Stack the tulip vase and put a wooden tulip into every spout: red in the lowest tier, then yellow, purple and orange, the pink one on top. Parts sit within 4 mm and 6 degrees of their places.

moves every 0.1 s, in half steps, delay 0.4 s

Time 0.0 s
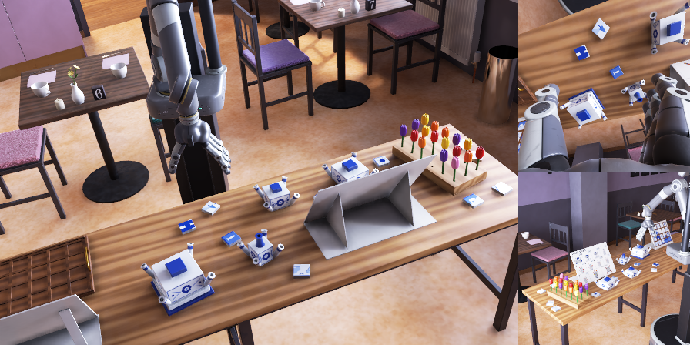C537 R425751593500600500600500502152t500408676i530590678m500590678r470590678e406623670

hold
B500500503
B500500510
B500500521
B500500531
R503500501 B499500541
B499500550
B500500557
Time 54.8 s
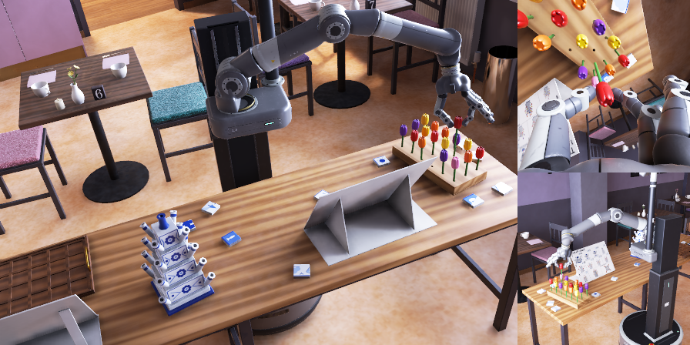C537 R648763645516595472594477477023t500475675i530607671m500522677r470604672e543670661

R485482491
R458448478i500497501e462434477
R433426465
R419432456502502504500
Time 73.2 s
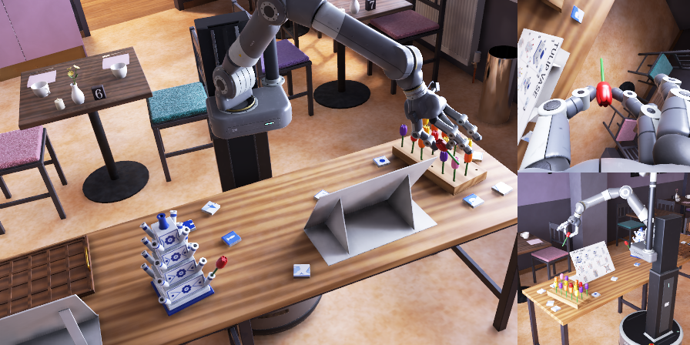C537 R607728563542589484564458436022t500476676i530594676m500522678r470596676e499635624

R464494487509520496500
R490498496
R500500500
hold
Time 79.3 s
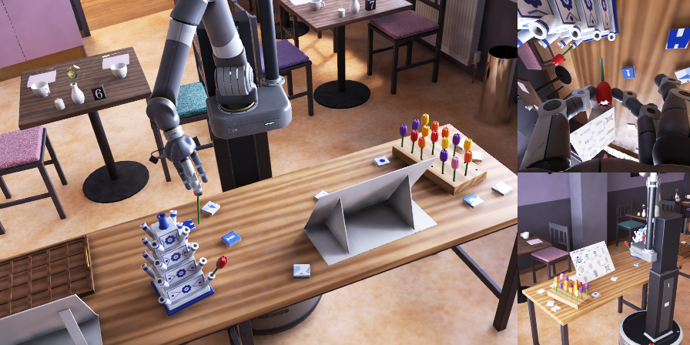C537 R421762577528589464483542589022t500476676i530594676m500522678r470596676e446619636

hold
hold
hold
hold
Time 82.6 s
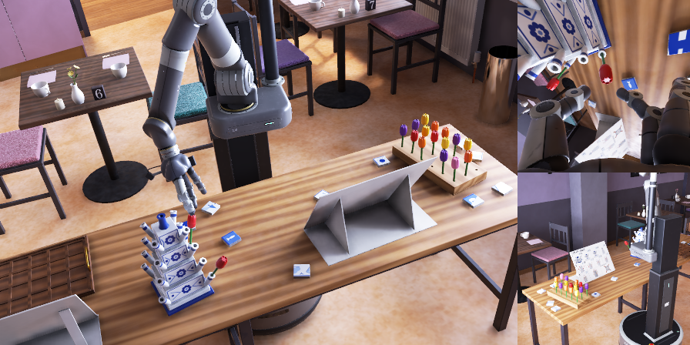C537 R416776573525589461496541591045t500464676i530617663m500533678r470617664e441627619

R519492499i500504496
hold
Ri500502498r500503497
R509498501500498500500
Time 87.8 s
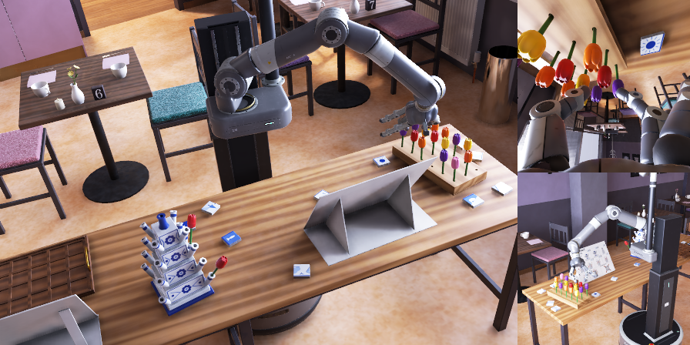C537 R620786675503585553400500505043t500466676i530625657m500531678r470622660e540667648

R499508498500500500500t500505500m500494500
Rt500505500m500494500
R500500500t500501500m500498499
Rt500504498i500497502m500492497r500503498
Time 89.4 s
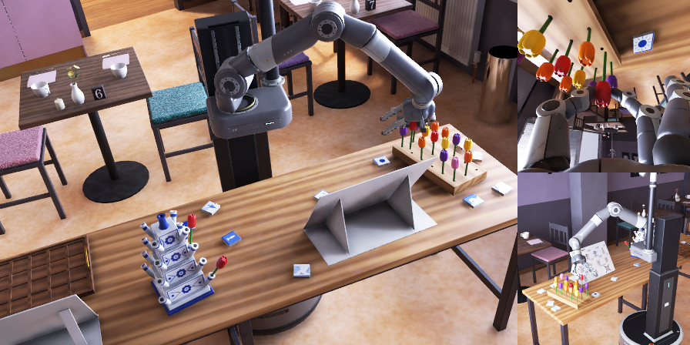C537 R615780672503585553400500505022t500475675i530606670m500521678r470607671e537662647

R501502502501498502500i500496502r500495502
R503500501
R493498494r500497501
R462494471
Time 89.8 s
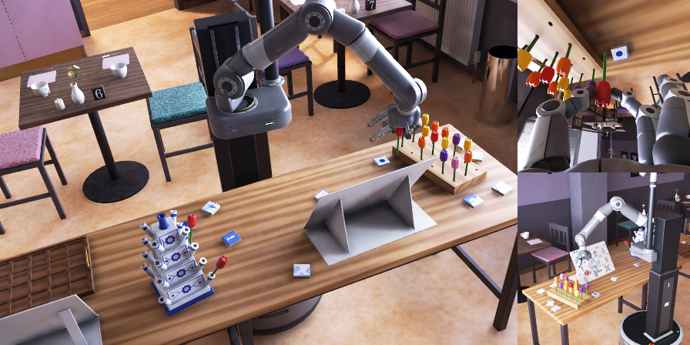C537 R602778662503585553400501505022t500475675i530598675m500521678r470600674e529653641

R429490445500498500500
R414484430501492497500
R413484428500486496500
R416486429500480496500
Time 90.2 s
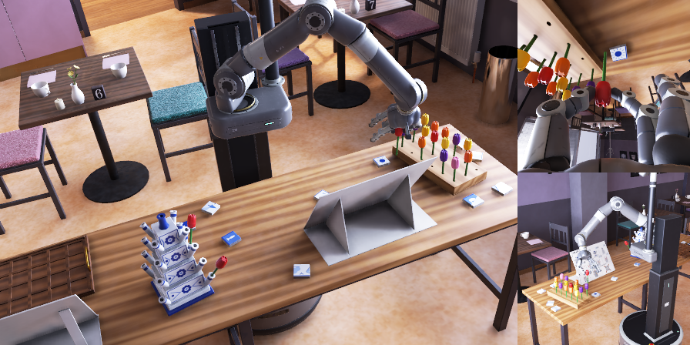C537 R600778661502585553400500504022t500475675i530595677m500521678r470596676e529653641

R416484429502474495500
R415482427501472493500
R416482425501472493500
R419482426501472493500
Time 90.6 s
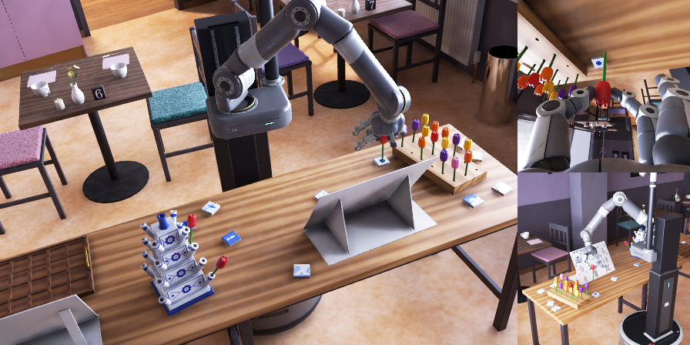C537 R582775646501585553400503497022t500475675i530595677m500521678r470595676e520645634

R421480425501470493500
R420480423500468494500
R420480423499470492500
R422480422501468491500
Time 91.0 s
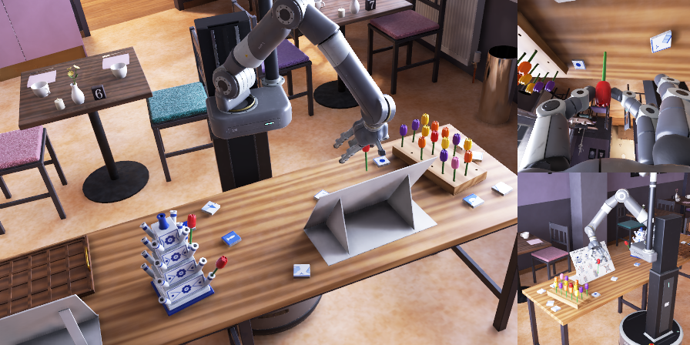C537 R564772630496584554403509478022t500475675i530595677m500521678r470595676e510641627

R422480422501468493500
R424480421501468493500
R424478421501466491500
R422478422501466491500
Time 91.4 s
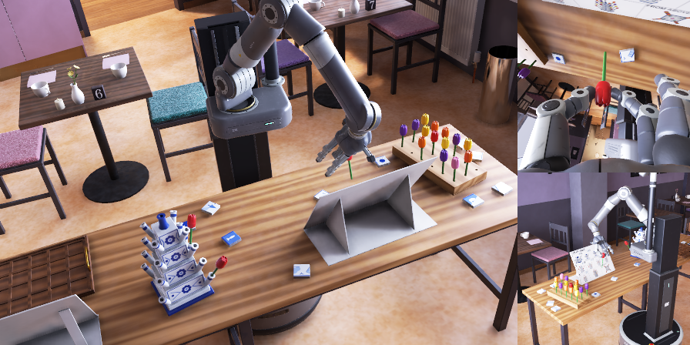C537 R546767614490585552411516457022t500475675i530595677m500521678r470595676e501637622

R422480422501468491500
R424482421499466492500
R424480421499466492500
R424480423501466491500
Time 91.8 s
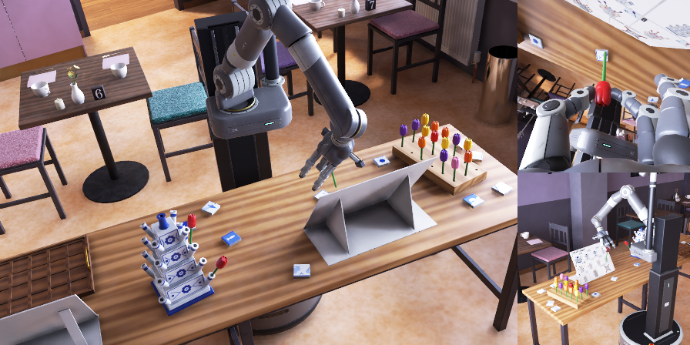C537 R529762597484586549426522436022t500475675i530595677m500521678r470595676e493636617

R424482421501466491500
R422484422499466492500
R424484421499466492500
R422484422499466492500
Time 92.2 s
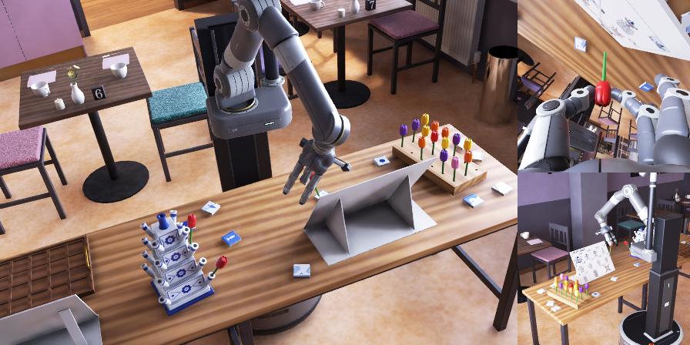C537 R512758580479587544446527420022t500475675i530595677m500521678r470595676e486635613

R422486422499466492500
R423488424501466491500
R421488425501466491500
R420490423499466492500
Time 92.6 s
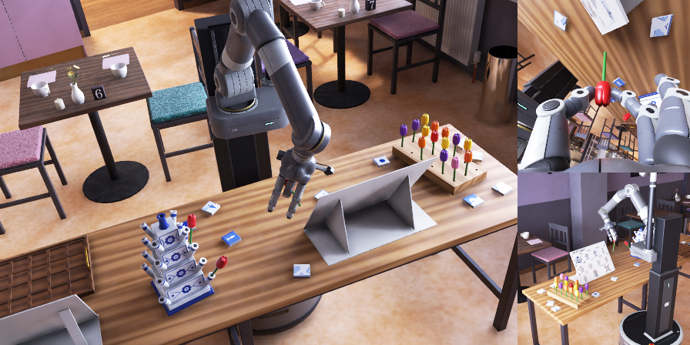C537 R495755562475589538471530409022t500475675i530595677m500521678r470595676e479635609

R418492424499466492500
R419494426499466492500
R419496426499466492500e457516475
R417498426499468492500e456520473
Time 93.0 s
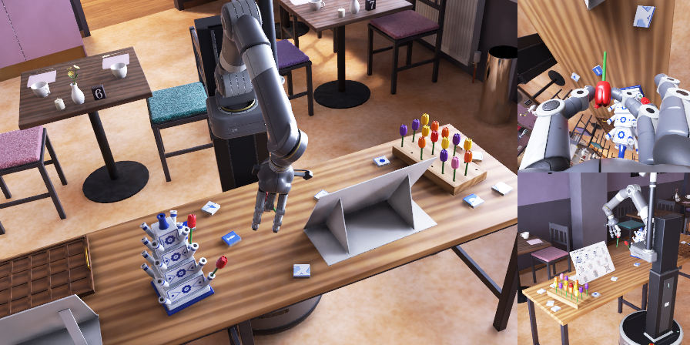C537 R477752545472591531497532405022t500475675i530595677m500521678r470595676e473637605

R415502427499468492500
R416504429499468492500
R414506430498468490500
R412510431499470492500
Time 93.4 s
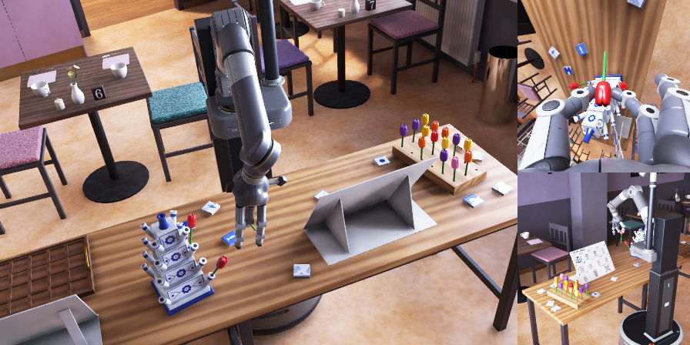C537 R459751528471593524524531408022t500475675i530595677m500521678r470595676e465641599

R411512433499470492500
R414518434497470493500
R412520435497472493500
R411524438499472492500
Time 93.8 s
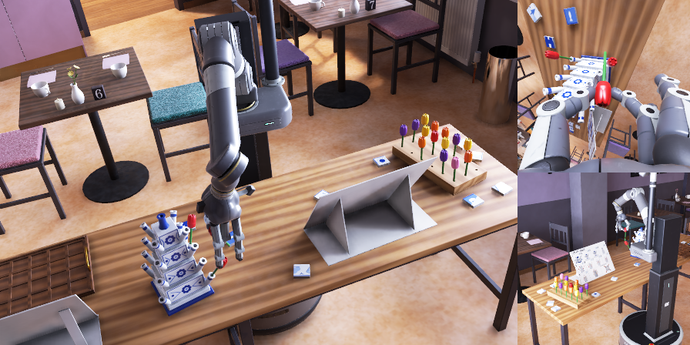C537 R440752512473595517547529417022t500475675i530595677m500521678r470595676e456647592

R410530440499472492500
R410536445497472493500
R410540451498474494500
R417544457498478494500
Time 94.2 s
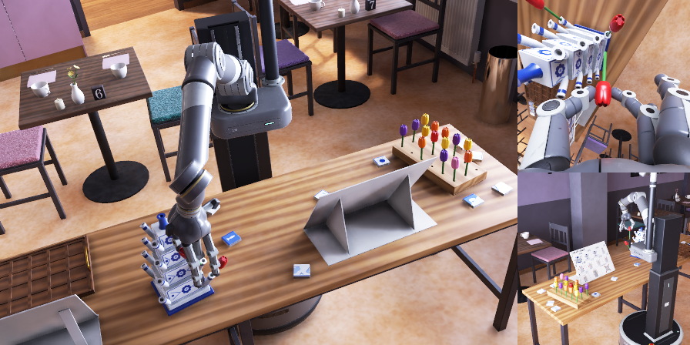C537 R421755498476596512566525429022t500475675i530595677m500521678r470595676e445658584

R428546463498480494500
R450542480498484496500
R477536497499492498500
R495520504
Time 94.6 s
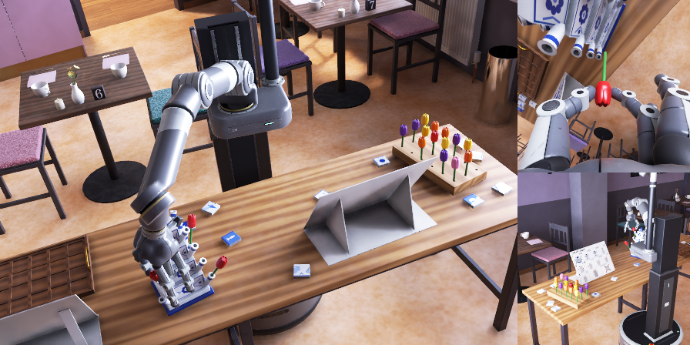C537 R401763487479598508580521444022t500475675i530595677m500521678r470595676e434675577

R501508502498500501500
R500500500
hold
hold
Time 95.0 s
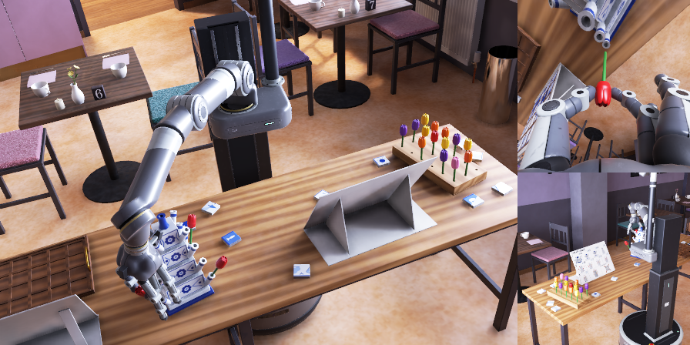C537 R391772483482598506586519452022t500475675i530595677m500521678r470595676e428690574

R503508507499500498500
R504518516
R503522518
R505526517
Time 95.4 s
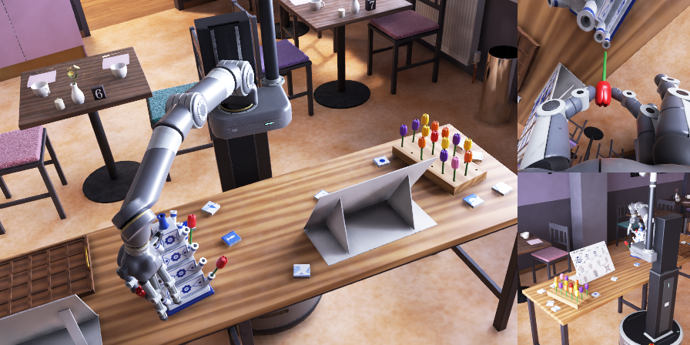C537 R391772483482598505586519452022t500475675i530595677m500521678r470595676e428689574

R505532517
R505536522t500508498m500484494
R505536522
R505530517
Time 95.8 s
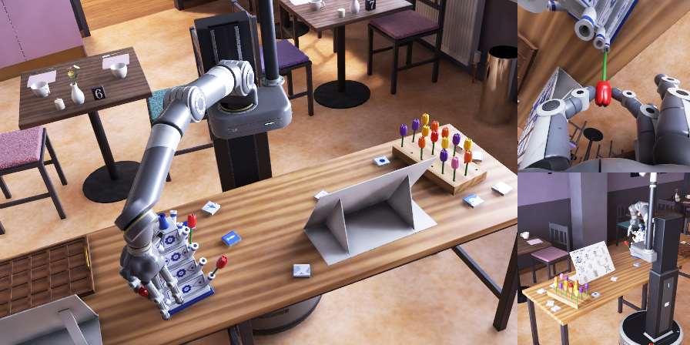C537 R392777486482598505586518452022t500475675i530595677m500521678r470595676e427685576

R505520511
hold
hold
hold
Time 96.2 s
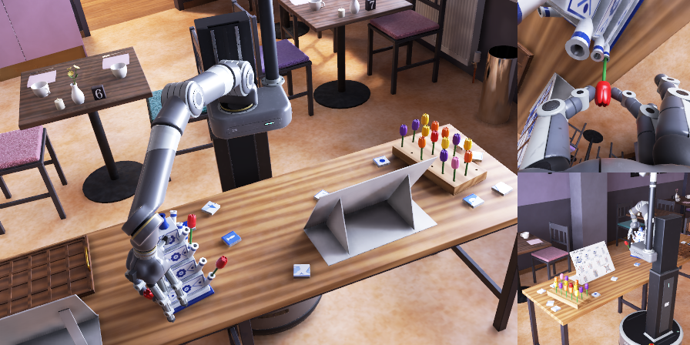C537 R393784491482598505586518452022t500475675i530595677m500520678r470595676e426681577

Rt500508498m500487495
R498502501t500503499m500495498
Rt500499500m500501500
R501500502t500498500m500502500
R502498499t500497500m500503500
R500492496t500496500m500503500
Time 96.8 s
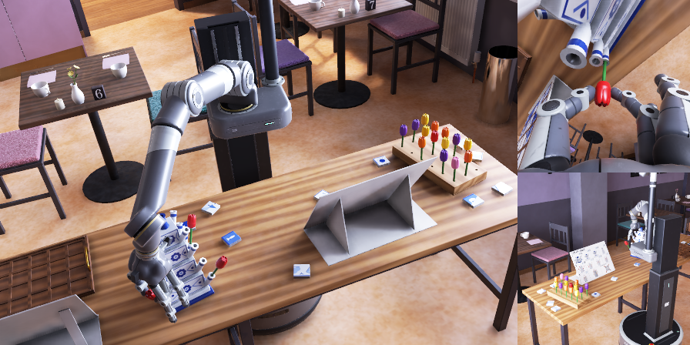C537 R394786492482598505586518452022t500475676i530595677m500520678r470595676e426681577

R496474486t500490500i500512493m500511500r500512494
R493458479t500493500i500517491r500520489
R499454477i500520488r500520488
R509458485499500498500t500498500i500516489r500516489
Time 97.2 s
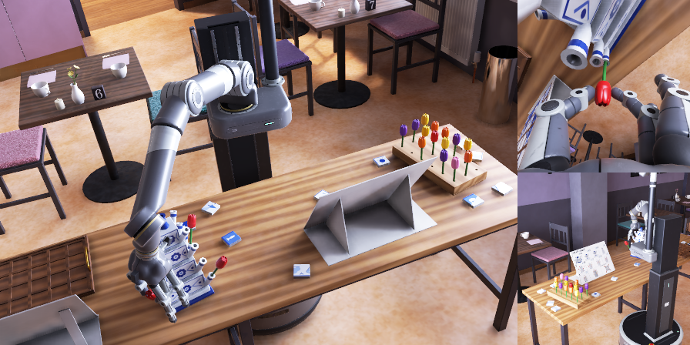C537 R394786492482598505586518452027t500473676i530595677m500523678r470595676e426681577

R538462503i500513490r500511491
R568464523497498499500i500509492r500508493e517426521
R587466537497498499500i500506495e523412534
R593468546498498496500e526414537
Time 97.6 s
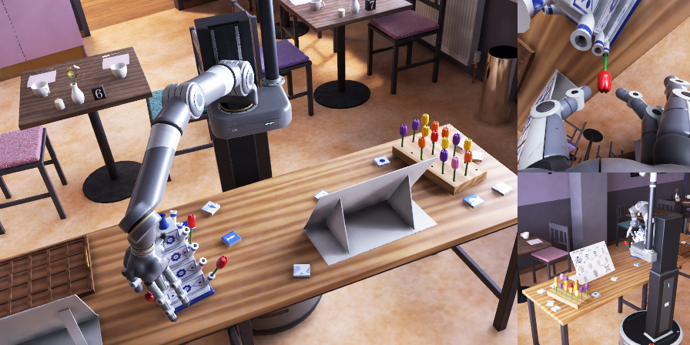C537 R393779488483598505586518452044t500465676i530610668m500533678r470612667e427682577

R594472549498498496500e529420538
R587474548498498496500
R553484532r500501500
hold
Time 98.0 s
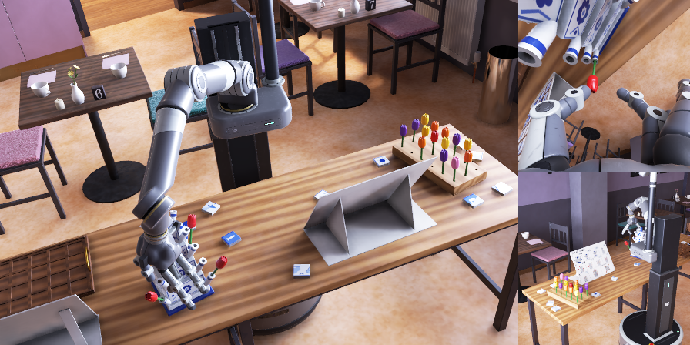C537 R406771492484599503587516452046t500464676i530623658m500534678r470623658e430669581

R499502498
hold
R509498505
R539490525498500496500
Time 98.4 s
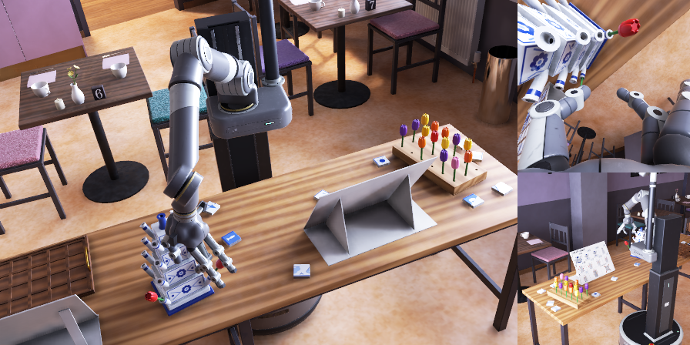C537 R423766501485599501588513454046t500464676i530625657m500534678r470624657e436654589

R571482546498498494500
R590478560496498495500
R591480562496498495500
R588484561498496494500
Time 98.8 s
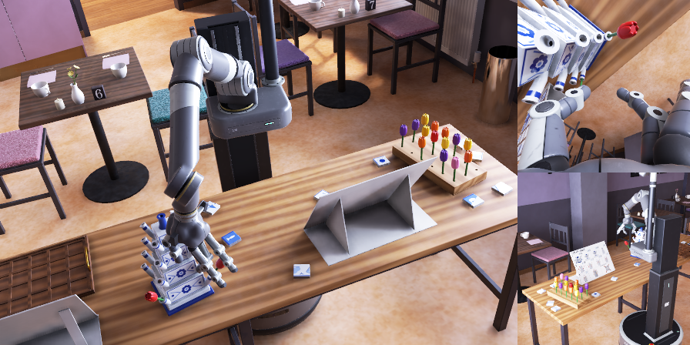C537 R424766501486599501588513453046t500464676i530624657m500534678r470625657e436654589

R587486563500496494500
R588486565500498494500
R586488566498498494500
R584490567497498493500
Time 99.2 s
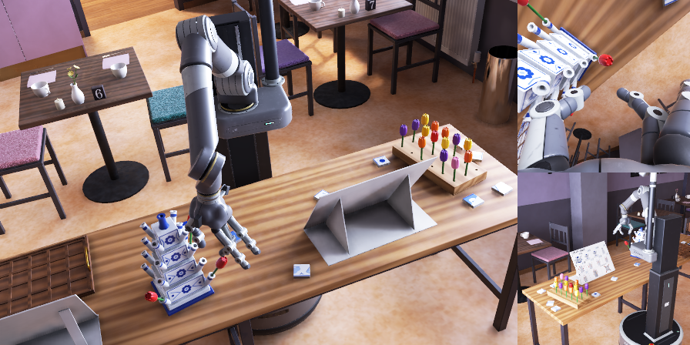C537 R442762513490599498589508454046t500464676i530624657m500534678r470625657e442642598

R585490568499498492500
R585490568500498494500
R585492568498496494500
R583494569498496494500
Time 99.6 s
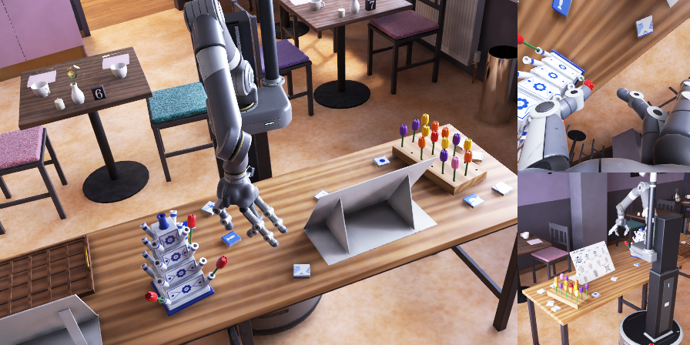C537 R461759527493600496590504456046t500464676i530624657m500534678r470625657e448633608

R584496571498498494500
R581496570498498494500
R584498571498498494500
R582498572498498494500
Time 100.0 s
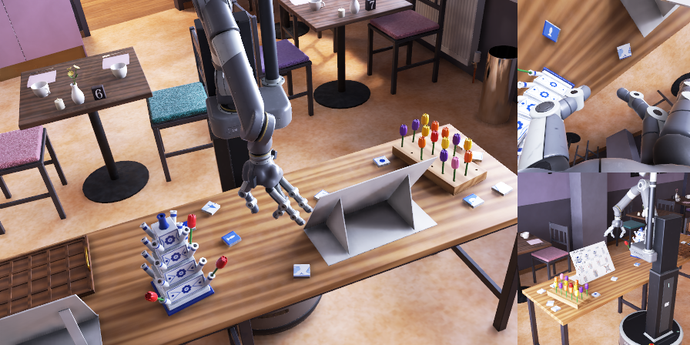C537 R480757542498600493591499458046t500464676i530624657m500534678r470625657e453626618

R582498572498496494500
R582500572496496495500
R582502572
R582502572498498496500
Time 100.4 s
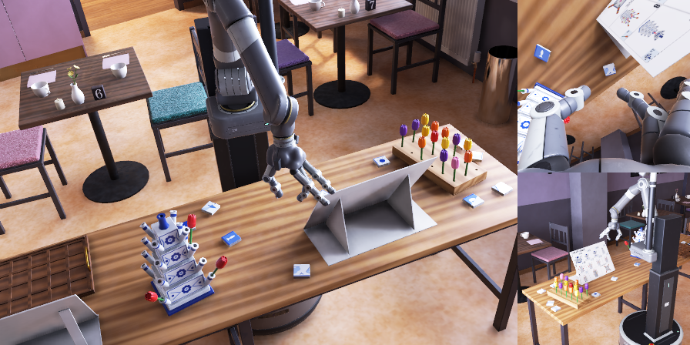C537 R498756557502600490591494460046t500464676i530624657m500534678r470625657e459622627

R582502572497496497500
R580504573
R583506574497496499500
R582506572497496497500
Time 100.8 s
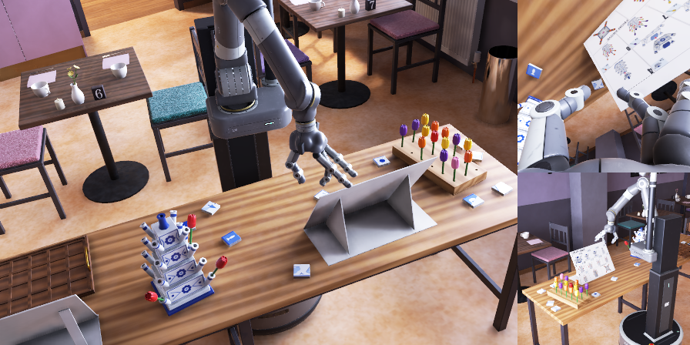C537 R517756573505599487592491462046t500464676i530624657m500534678r470625657e465620634

R580506573
R581508574497498499500
R583510574
R582510572498496501500e549518492
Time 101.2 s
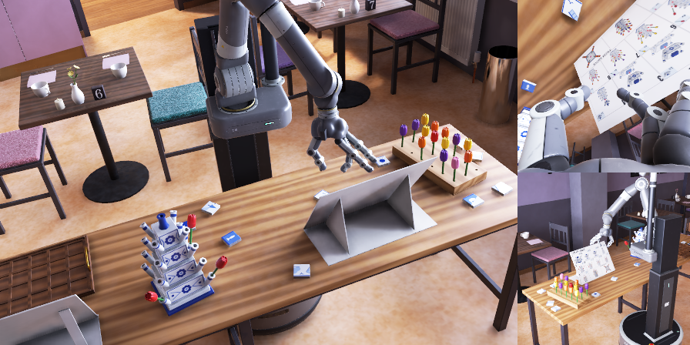C537 R535757589506599485593489464046t500464676i530624657m500534678r470625657e472620637

R580510573496496502500e553520493
R580512573496496500500
R583512574
R582514572498498501500
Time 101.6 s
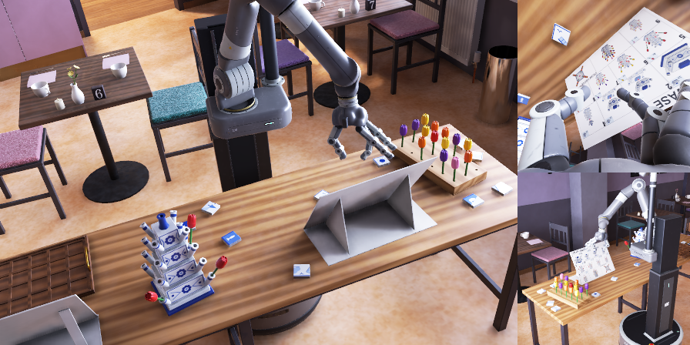C537 R551759603507598483593488466046t500464676i530624657m500534678r470625657e481622637

R581514570498496501500
R583516569498496501500
R581516570496498500500
R581518570496498500500
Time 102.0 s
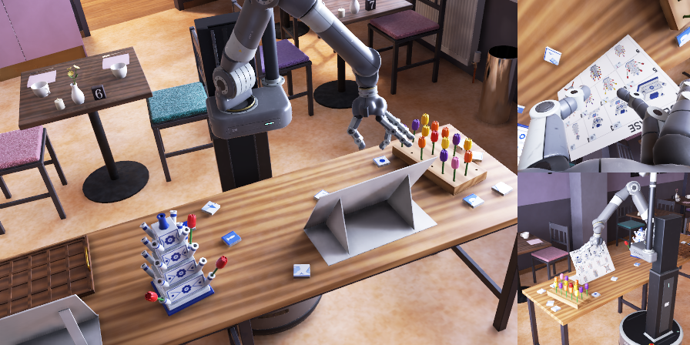C537 R569761619506598481594488468046t500464676i530624657m500534678r470625657e494627637

R583518569497496499500
R584520567497496499500
R584522567497496499500
R584524567
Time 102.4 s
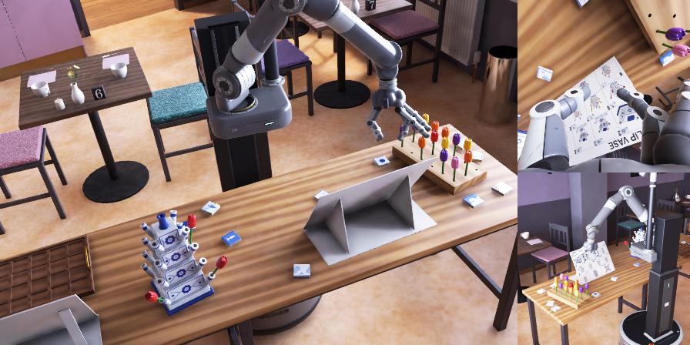C537 R590765636505598479595489470046t500464676i530624657m500534678r470625657e510635640

R585524564497498499500
R585526562497496499500
R584530560
R583532554497498497500
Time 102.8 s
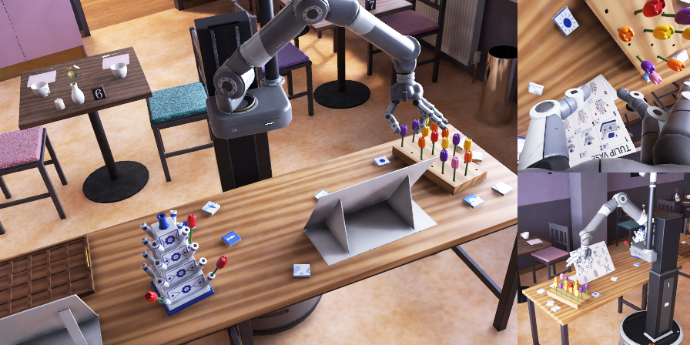C537 R608769651505597477595489472046t500464676i530624657m500534678r470625657e526647646

R576534546
R552532530
R526528511
R509516501
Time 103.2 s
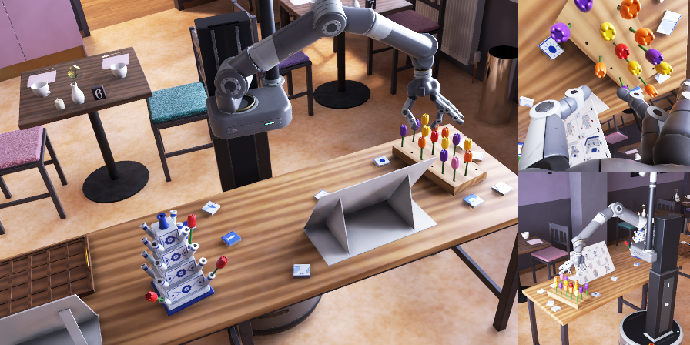C537 R627775665504597476596489474046t500464676i530624657m500534678r470625657e540664656

R502504499501498497500
hold
hold
R500516500t500504500m500495500
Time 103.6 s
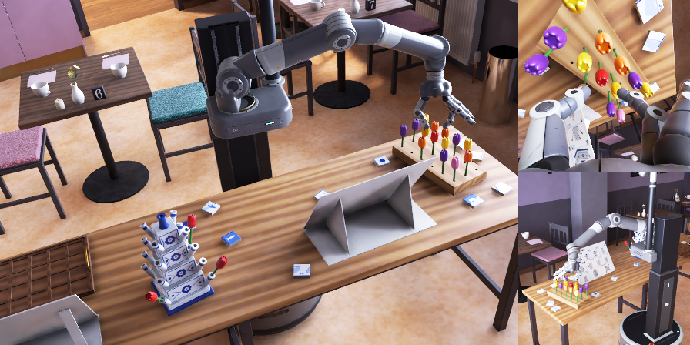C537 R639782672504597475596489474046t500464676i530624657m500534678r470625657e547679665

R500534500t500505500
R498544501t500505500m500495500
R500540500t500505500m500495500
R500530500t500505500m500495500
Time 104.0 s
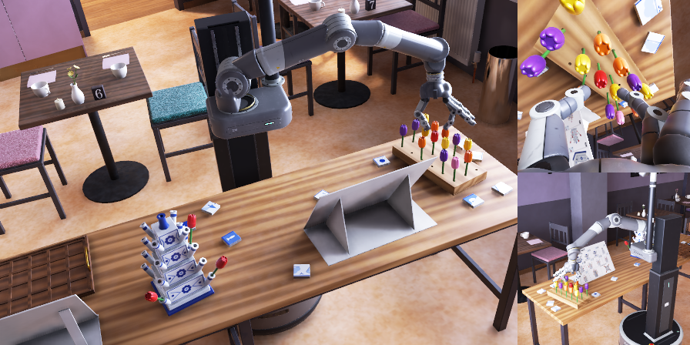C537 R639783672506597475596488475046t500464676i530624657m500534678r470625657e547679664

R500520500t500505500m500495500e503514492
Rt500505500m500495500
Rt500505500m500495500
Rt500505500m500495500
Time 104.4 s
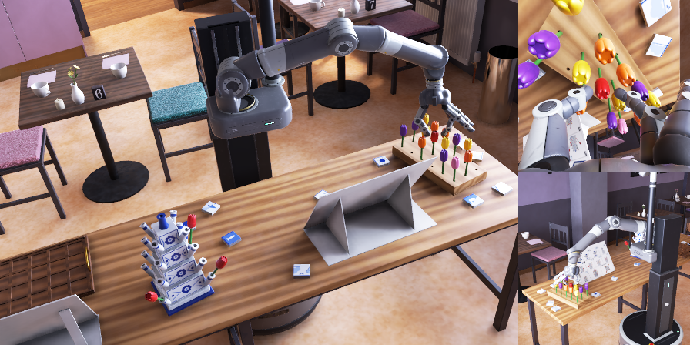C537 R639791672505597475596488475036t500469676i530624657m500528678r470625657e549684665

Rt500502499m500496498
R500498500t500505498i500495504m500490496r500496503
R500492500t500508497i500493506m500485494r500493506
R500472500t500509497i500493506r500493506
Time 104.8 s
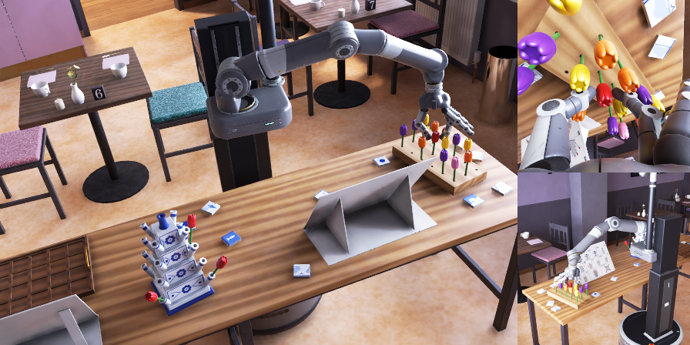C537 R639794672506597475596488475025t500475676i530624657m500523679r470625657e549686664

R499450498t500510497i500492506m500485495r500492506
R499436498i500492506m500486495r500492506
R495434493i500492506r500492506
R484444472502502499500i500492505r500492505
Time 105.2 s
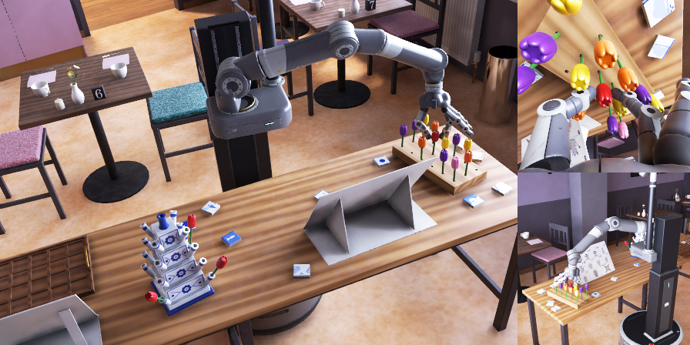C537 R639793672506597475596488475023t500475676i530621660m500522678r470621660e549686664

R471456447501506497500i500492505r500492505
R458460426501508497500i500492505r500492505
R447458420503508497500i500492504r500492504
R440458419502508495500
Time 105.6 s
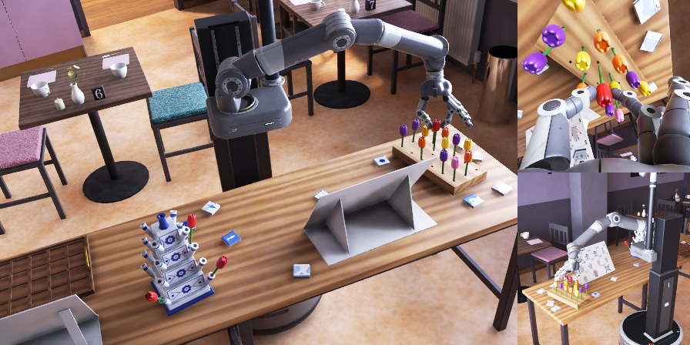C537 R639780671506597475596487475023t500475676i530611668m500521678r470611668e546678663

R435460419502508495500
R432462420503508497500i500495502r500495502
R429464424503510497500
R424464428503510497500e428440459
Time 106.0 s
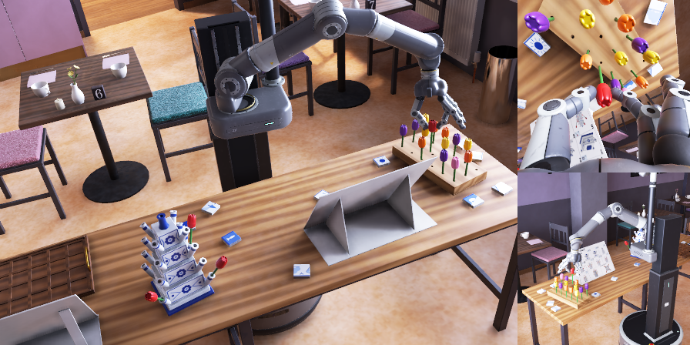C537 R629771655508597476594484470023t500475676i530601674m500521678r470601674e538662653

R428466437505508496500
R455478460503506497500
R484494487500502500500
R501502502
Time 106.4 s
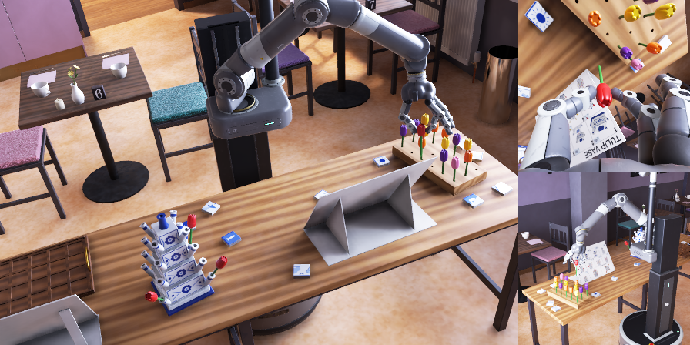C537 R613763638511597477591481463023t500475676i530595676m500521678r470596676e524646643

hold
R493496494
R465484473501504497500
R433472450502508495500
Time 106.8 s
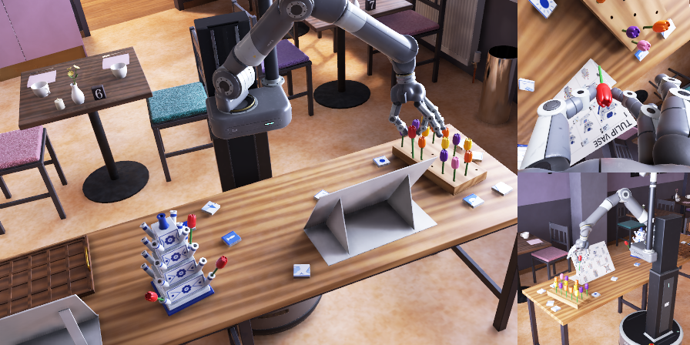C537 R605759631513597478590479461023t500475676i530595676m500521678r470595676e514639638

R414464439504510494500
R408466441506510493500
R410470445506510493500
R407470448504510494500
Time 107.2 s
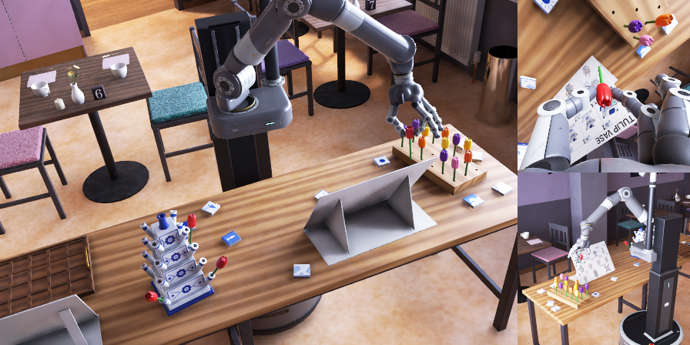C537 R601757627513597478589479459023t500475676i530595676m500521678r470595676e511637638

R406470451504510494500
R404472453504510494500
R403474456504512494500
R402474459505512496500
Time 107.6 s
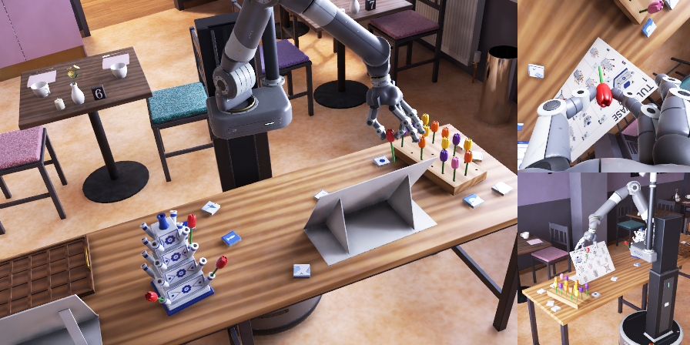C537 R581750614517596480584475451023t500475676i530595676m500521678r470595676e492626638

R401476459505510496500
R399478460504510494500
R398480463504510494500
R398480465505510496500
